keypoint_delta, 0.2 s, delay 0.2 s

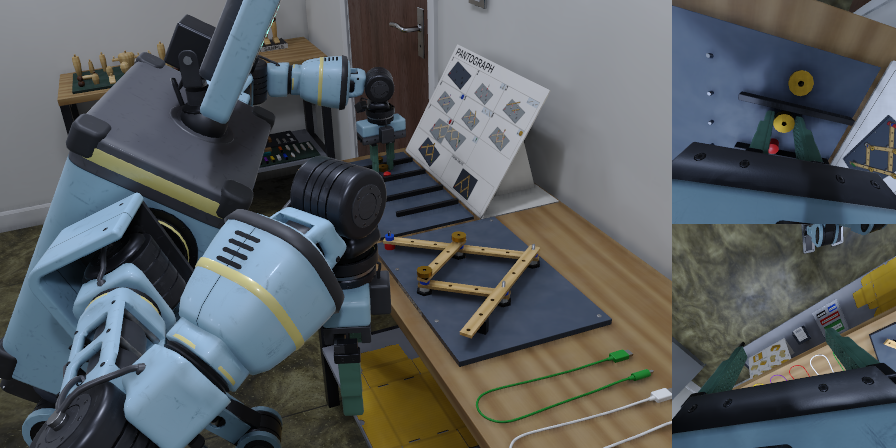R -21 513 613, 0 100 -1, 3 1 100, 110. L 61 727 1620, 0 100 1, 95 0 32, 28. Base. Camera 744, -4 48 88, 100 8 0

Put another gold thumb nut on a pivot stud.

L500487500474500491526500509 B500500500
